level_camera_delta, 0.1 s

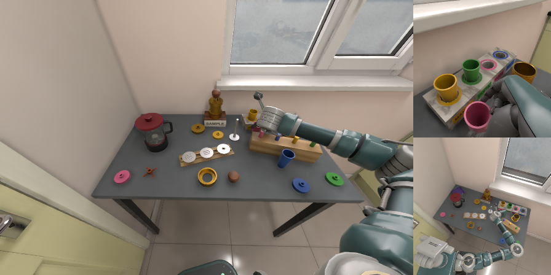R 257 433 535, -24 82 52, 91 0 43, 35, tips 15 13 124, 15 81 125, 7 43 74, -10 40 66, -22 39 59. Base. Head -13 44. Camera 518, 0 70 72, 100 0 0

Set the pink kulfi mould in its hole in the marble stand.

R499504503500500500495t500503500i500495500m500500500r500500499l500500500 B500500500
